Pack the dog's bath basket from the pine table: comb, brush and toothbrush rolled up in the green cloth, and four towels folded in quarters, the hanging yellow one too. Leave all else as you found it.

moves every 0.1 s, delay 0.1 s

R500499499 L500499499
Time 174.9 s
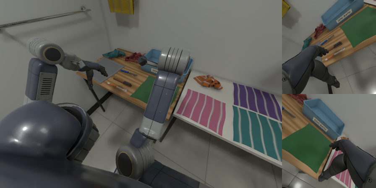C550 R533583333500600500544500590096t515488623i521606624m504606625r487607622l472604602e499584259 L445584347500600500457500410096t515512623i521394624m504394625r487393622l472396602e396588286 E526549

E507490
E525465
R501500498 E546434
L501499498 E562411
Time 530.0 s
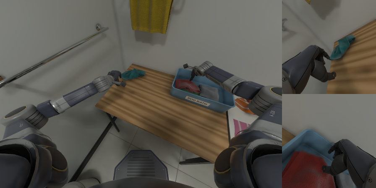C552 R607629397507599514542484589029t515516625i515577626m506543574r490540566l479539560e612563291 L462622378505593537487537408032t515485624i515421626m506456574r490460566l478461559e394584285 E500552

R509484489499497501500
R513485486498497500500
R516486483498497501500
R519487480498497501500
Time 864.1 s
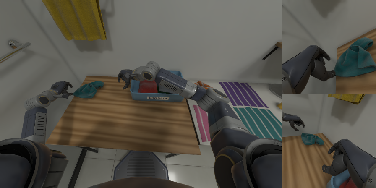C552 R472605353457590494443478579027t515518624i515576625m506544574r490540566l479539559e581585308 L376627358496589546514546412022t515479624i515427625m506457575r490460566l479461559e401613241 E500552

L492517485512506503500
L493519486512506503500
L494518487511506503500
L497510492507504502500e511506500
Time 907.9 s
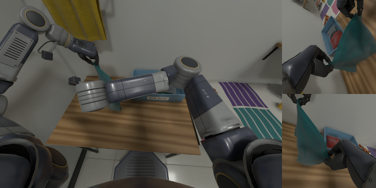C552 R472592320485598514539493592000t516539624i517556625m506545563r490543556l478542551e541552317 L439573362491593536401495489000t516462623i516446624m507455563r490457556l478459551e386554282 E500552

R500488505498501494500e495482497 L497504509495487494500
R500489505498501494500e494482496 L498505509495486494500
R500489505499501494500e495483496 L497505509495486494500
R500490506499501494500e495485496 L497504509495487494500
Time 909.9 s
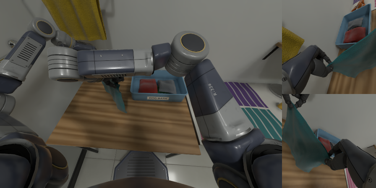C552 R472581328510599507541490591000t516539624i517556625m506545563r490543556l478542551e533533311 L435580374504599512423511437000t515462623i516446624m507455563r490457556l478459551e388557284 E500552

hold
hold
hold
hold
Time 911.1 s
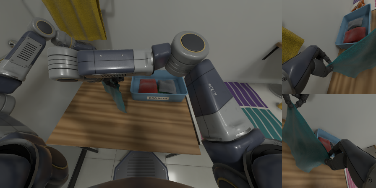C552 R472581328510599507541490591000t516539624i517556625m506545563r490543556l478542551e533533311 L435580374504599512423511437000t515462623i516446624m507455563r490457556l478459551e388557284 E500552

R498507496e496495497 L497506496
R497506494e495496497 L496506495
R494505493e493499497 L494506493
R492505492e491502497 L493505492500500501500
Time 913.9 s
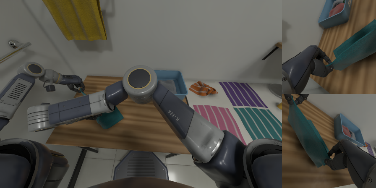C552 R442617303504600494541504591000t516539624i517556625m506545563r490543556l478542551e504549297 L404616349493600503423496436000t515462623i517446624m507455563r490457556l478459551e380575257 E500552

hold
hold
hold
hold
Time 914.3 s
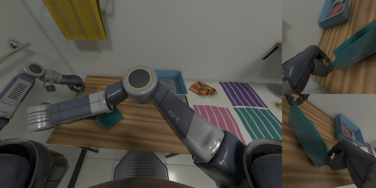C552 R442617303504600494541504591000t516539624i517556625m506545563r490543556l478542551e503549297 L405616349493600503423496436000t515462623i517446624m507455563r490457556l478459551e379575257 E500552

hold
hold
hold
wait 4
R507501503498501500500e506496504 L506501503499500501500
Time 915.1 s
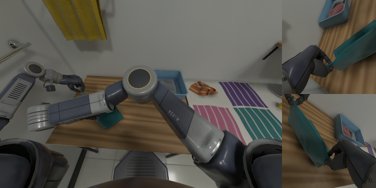C552 R442616303504600494541504591000t516539624i517556625m506545563r490543556l478542551e503549297 L405616349493600503423496436000t515462623i517446624m507455563r490457556l478459551e379575257 E500552

R513503507497501501500e511497510 L512502507498499503500
R517504510496500502500 L516503510497499504500
R517505509495500502500 L517504511497500504500
R518506510495501502500 L518507511497500504500
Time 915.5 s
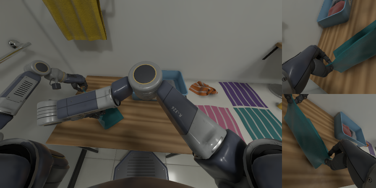C552 R446618306503599490542508591000t516539624i517556625m506545563r490543556l478542551e508548301 L408617352489599500424492436000t515462623i517446624m507455563r490457556l478459551e380573262 E500552

R518508511494501503500 L518508511496499505500
R517510511494500503500 L518509510496499506500
R517511511494500503500 L517510510496500506500e508493523
R515510509494501503500 L515510509496500505500e508493520
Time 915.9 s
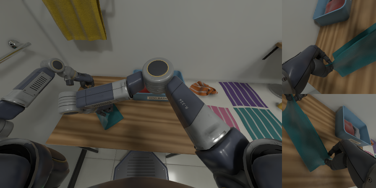C552 R453621311499598481542517589000t516539624i517555625m506545563r490543556l478542551e518550308 L415621357482598494425482436000t515462623i517446624m507455563r490457556l478459551e383572271 E500552

R512510507494501503500 L513510508497499505500
R511511506495500502500 L512510506497499505500
R510511506495500502500 L511510505497500504500
R509511505495500503500e514506506 L510510505496500504500
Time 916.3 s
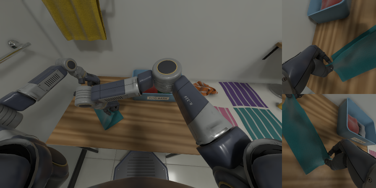C552 R458626314495596473542527587000t516539624i517555625m506545563r490543556l478542551e526553312 L421626360475596488427473437000t515462623i517446624m507455563r490457556l478459551e386569280 E500552

R508511504495500503500e513506505 L509511505496500505500
R507511504495501502500e510506503 L508511504497500505500
R507512503495501502500 L508512503497499504500
R506511503496500502500 L507511504498499503500
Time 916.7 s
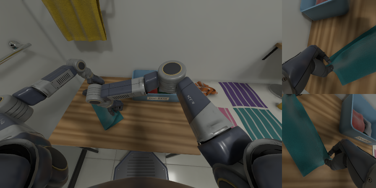C552 R461632316491593465541535584000t516539624i517555625m506545563r490543556l478542551e531556314 L424632362468593483429465439000t515462623i517446624m507455563r490457556l478459551e390569286 E500552

R506512503496500502500 L506511504498500503500
R505512502496500502500 L505511503497500504500
R504511502497501502500 L505511502497500504500
R503510501498501502500 L505511501498500503500
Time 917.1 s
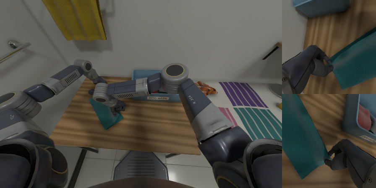C552 R463637318489590459540542581000t516539624i517555625m506545563r490543556l478542551e535560315 L426636364464591478432458440000t515462623i517446624m507455563r490457556l478459551e395570291 E500552

R503510501498500501500 L504510501
R503510501 L503510501500500501500
R503510500499500501500 L502509500499500501500
R502510500499500501500 L502509500499500501500e506501506
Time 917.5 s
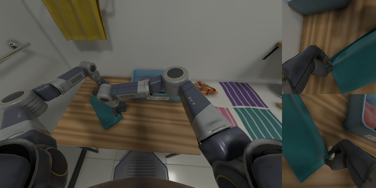C552 R464642318487589456540545580000t516538624i517555625m506545563r490543556l478542551e536563315 L427641365461589476433455441000t515462623i517446624m507455563r490457556l478459551e398572294 E500552

R502508501499500501500 L502508500499500501500
R501505500 L501504500
R501501499
R501499498500500500500
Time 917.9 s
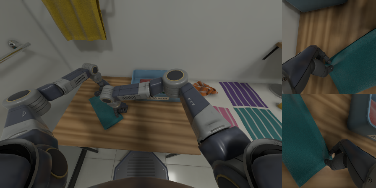C552 R465645319486588455539547579000t516538624i517555625m506545563r490543556l478542551e537566315 L428645365460588475434453441000t515462623i517446624m507455563r490457556l478459551e399573295 E500552

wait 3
Li501507498
Rt500509497i500493497m500500502r500499502l500499501 Lt501493498i501506498
R501499500t499500499i499500499m500500504r500499504l501499502 Lt501494498i501505498
R502499500t499493500i498507500m500498508r500496507l501498507 L502499500t500497499i500502499m500500502r500501502l500501501
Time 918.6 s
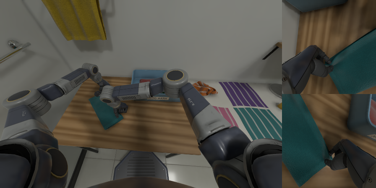C552 R465645319486588455539547579000t515538624i516555625m506545564r490543557l478541552e537566315 L428645366460588475434453441000t515462623i517446624m507455563r490457556l478459551e399573295 E500552

R502498501i499506501m500499508r500498508l501499505 L503498500t500503500i499495501m500501504r500502507l501501503
R503498501t500488501i499511501m500500506 L503498500t500511501i499488502m500501509r500502506l501502507
R503497501t500494500i499505500m500500502l500500502 L503497501t500508501i499491501m500501506l500501505
R505495501501500499500t500494500i500506500m500500502 L505495503501500500500t500509501i499491501r500500502
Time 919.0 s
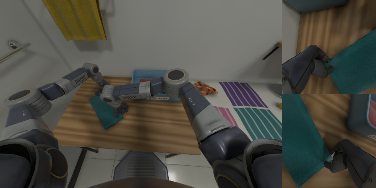C552 R465645319486588455539547579010t515529624i515564625m506544573r490540565l479540557e538565315 L429645366460588475434453441006t515468624i516438625m507456569r490459562l479461556e400573296 E500552

R507493503502500499500i500503500e504491502 L507493504502500499500t500504500i499496500m500500502r500500502l500500502
R509492505503500499500t500497500i500503500l500499501 L509490506502500498500t500504500i500496500r500500502
R510489506503500499500t500497500i500503500 L510488506502500497500m500500502r500500502
R509488506503500499500 L508488506502500497500t500503500i500497500m499500502r500500502l501500501
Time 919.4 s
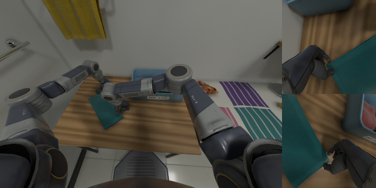C552 R468641321487590458540544581016t515525624i515568625m506543574r490540566l478539559e539561316 L432640369462590477433456440015t515474624i515432625m507456572r490459564l478461558e401571297 E500552

R507489505503499499500t501497500i500503500 L506489503502499498500t500504500i500496500e501496500
R504490505504496500500t500498500 L502489500502494496500l500500501e497494498
R500491505505492503500t500497500i500503500 L499490497502489494500t500504500i500496500m500500501e492499492
R498492505505490504500 L496490494502487494500e488502487
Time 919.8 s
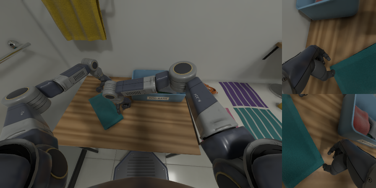C552 R470638324489592462537539584021t515522624i515572625m506543574r490540566l478539559e541558317 L433637370468592477434462435021t515478624i516428625m506456574r490459566l479461559e400571297 E500552

R497491505505490504500t500497500i500503500 L495489492502486494500t500503500i499497500e487501486
R496490505505490504500 L494489489502486494500e486500485
R495490505506490504500t500496500i499503500 L494490487502486494500t500503500i499497500
R495491505506491504500 L493490486502486494500i500498500
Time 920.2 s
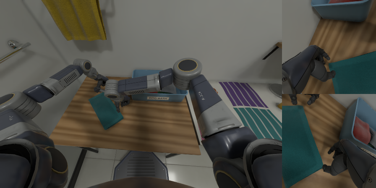C552 R469634327489594468521534592025t515519624i515575625m506543574r490540566l478539559e545555317 L431633366482595475446470421025t515481624i515425625m506457574r490459566l478461560e394571290 E500552

R495492505505491504500t500496500i500504500 L493490485502487493500t500504500i500497500
R494492506505490504500 L493491484502487493500
R493492505505490504500t500497500i500503500 L493492483501486494500t500504500i500497500
R493494505506490504500i500502500 L494493483501486494500e488502476
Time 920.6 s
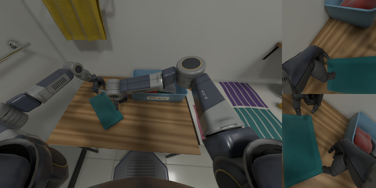C552 R466630330488596474505527596031t515515624i515579625m506543574r490540566l478539559e547554318 L429629360497597476461477411031t515485624i515422625m506457574r490459566l478461560e387572280 E500552

R493495505506490504500t500497500i500503500 L495494483502486494500t500503500i500496500e489502476
R494496504505491504500 L496495484502487494500
R494497504505491504500t500497500i500503500 L498497484502487494500t500503500i500497500
R494499505504491505500 L499499485502486495500
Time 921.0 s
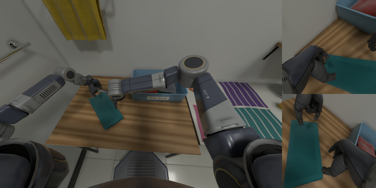C552 R462628333486597480489519598036t515512624i515582625m506543574r490540566l478539559e549553318 L427627353511597480479482404036t514488624i515418625m506457575r490459566l478461560e382574269 E500552

R494500505502491505500t500497500i500503500 L500500485503486496500t500503500i500498500
R494500505501492505500i500502500 L500501485504486497500
R493501505501492505500t500497500i500502500e505504500 L500501486504485497500t500502500i500497500e497506478
R493501504501492505500e505504501 L501501485504485497500i500498500
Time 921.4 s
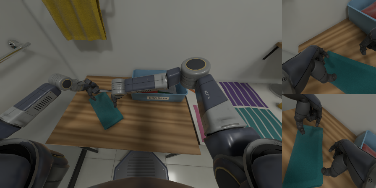C552 R459629336482596480475515596040t515509624i515585625m506543574r490540566l478539559e552555318 L427627347521597488499488401040t514491624i515416625m506457575r490459566l478461560e380577258 E500552

R493501504502492506500t500498500i500502500e505506501 L501501485504486497500t500503500i500498500
R493502505502492506500i500502500 L501503485504486497500
R493503505501492505500t500498500i500503500 L501504485504486497500t500503500i500498500
R492503504501492505500 L501504484504486497500
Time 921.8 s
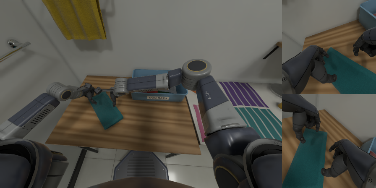C552 R455629338477595480462510592043t515507624i515587625m506543574r490540566l478539559e554557318 L427628342527596500521494402044t515494624i515413625m506457575r490459566l478461560e380581248 E500552

R492504504501491505500t500497500i500502500 L501505484504486497500t500502500i500497500
R492504505502491505500 L501505484504485497500
R492505505502492505500t500497500i500502500 L501506484504485497500t500502500i500497500
R491506504501492505500i500502500 L502507484504486497500e516520477
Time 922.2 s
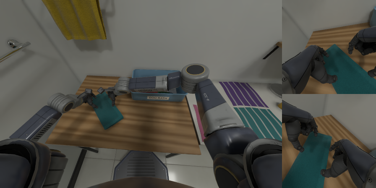C552 R451631340473594478450505586047t515504624i515589625m506543574r490540566l478539559e554561318 L427630336530595513542499409047t515496624i515410625m506457575r490459566l478461560e384590237 E500552

R491507503501492506500t500497500i500503500 L502509484504486497500t500503500i500498500e518519477
R491508504502492506500t500498500 L502510484504486497500e520520477
R492508504501492505500 L502509485503487497500e516515481
R495504502 L501505491502492499500e508506490
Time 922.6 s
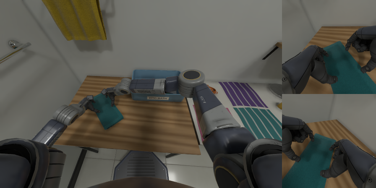C552 R446635343468592476439500579051t515501624i515592625m506543574r490540566l478539559e554568318 L428635329531592525560501420051t515498624i515408625m506457575r490459566l478461560e392600226 E500552

R499501500501499501500 L501501496501497500500e502501498
hold
R501499499
hold
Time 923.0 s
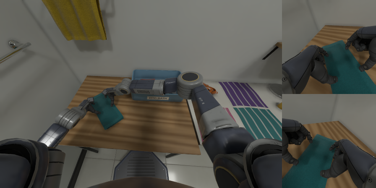C552 R445636343467591476437498578051t515501624i515592625m506543574r490540566l478539559e553570317 L428636328530591528565502424051t515499624i515408625m506457575r490459566l478461560e394602223 E500552

hold
R501507498 L501507500e495495502
R501514498t500501500i500499500 L501514499t500499500e492491503
R500516499499499500500 L500516499e493492502
R500513499t500502500 L500513499t500498500i500501500e495494502
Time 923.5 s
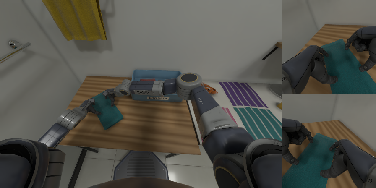C552 R445639343467591476437498578051t515502624i515592625m506543574r490540566l478539559e552571317 L428639328530591528564502424051t515498624i515408625m506457575r490459566l478461560e392600224 E500552

R501511499t501500500 L500511499499501500500t501500500e496495503
R501509499 L501509499e496495503
R501507499 L501508499500500500500e496495504
R501506499 L501506499e495495504
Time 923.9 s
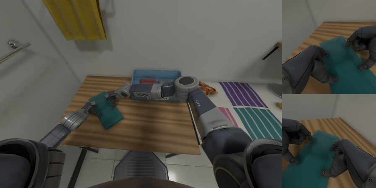C552 R445645343468591475436499577050t515502624i515591625m506543574r490540566l478539559e551575316 L428645328530592526564501423050t515497624i515409625m506457575r490459566l478461560e390597225 E500552

R501505499 L501504499e495495504
R501503499 L500503499e496495504
Rt499500500 Lt499500500e497497503
hold
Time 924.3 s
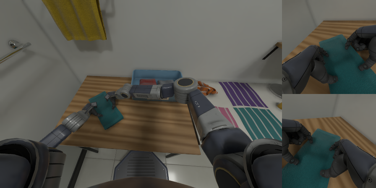C552 R445647343468591475436499577050t516502624i515591625m506543574r490540566l478539559e551576316 L428647328531591527564501423050t516498624i515409625m506457575r490459566l478461560e388595226 E500552

hold
Li500499500
Rt499501500 Lt499499500i501500500
Rt499507501i500494501m500500499 Lt499493500i500506500m500500499l501500499e498497503
Rt500513500i501488500m500500497r500500497l501501498 Lt500487500i501512500m500500497r500500497l501500497e496494505
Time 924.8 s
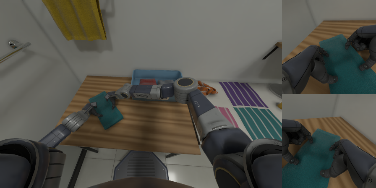C552 R445647343468591475436499577050t515502624i515591625m506543574r490540566l478539559e551576316 L427647328531591527564501423050t516498624i515409625m506457574r490459566l478461560e388594226 E500552

Rt500516500i501485500 Lt500483500i501516500e495494505
R501502499t500514499i501487499m500500497r500500497l501501497 Lt500483499i501515499m500500497r500500497l501500497e495494505
Rt499513499i500489499m500500497r500500497 Lm500500497r500500497l501500498e495493506
R501501499t499509499m500500497l500500498 Lt499492499i500506499m500500497l500500498e496493506
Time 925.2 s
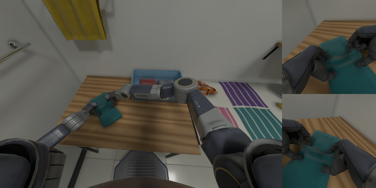C552 R445647343468591475436499577028t516517624i516576625m506544571r490540562l479540556e551576316 L427647328530591527564501423024t517481624i516426625m506456571r490460562l479461556e386591228 E500552

Rm500500497r500500497l500500498 Lm500500497r500500497l500500498
Rm500500497l500500498 Lt499499500i499501500m500500497l500499498
Rt499501500m500501498r499501498l500501498 Lr500499499l500499499
Rt499500500i499500500r499501500l500501500 Lt499501501i499499501m500499500l500499500
R501501499t499495501i499504501m500500503r500500502l500500502 Lt499506501i500495501m500500503r500500502l500500503
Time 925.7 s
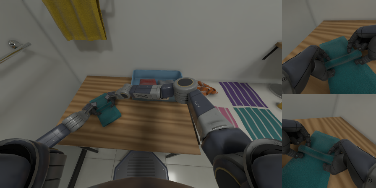C552 R445647343468591475436499577019t516523624i516572625m506544566r490541559l479541553e551576316 L427647328530591527564501423018t516476624i515429625m506456567r490459559l479460553e384590229 E500552

Rt499489501i500509501m500499507r500499506l501498503 Lt499511501i500490501m500500506
Rt499488500i500510500m500499507l500499503 Lt499512500i500489500m500500506r500501506
Rt499489500i500510500r500500504 Lt499511500i500491500m500500505l500500502
Rt498491500i499507500l500500502 Lt498509500i499494500m500500502r499499503
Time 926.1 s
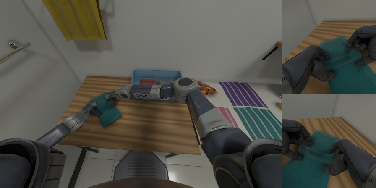C552 R445647343468591475436499577031t516515624i515580625m506543573r490540564l478539557e551576316 L427647328530591527564501423032t516485624i515420625m506456573r491460564l479460556e384590229 E500552

Rt498493500i499505500 Li499496500r500500501l500500502
Rr500500501l500500502 Lt498505500
Rt499504500i500498500 Lt499496500i500502500l501501502
Rt500511500i501492500m500500499r500500499l501500500 Lt500489499i501508499m500500498r500500499l501501500
Rt500517499i501486499m500500497r500500497l501500497 Lt500483499i501514499m500500497r500500497l500500497
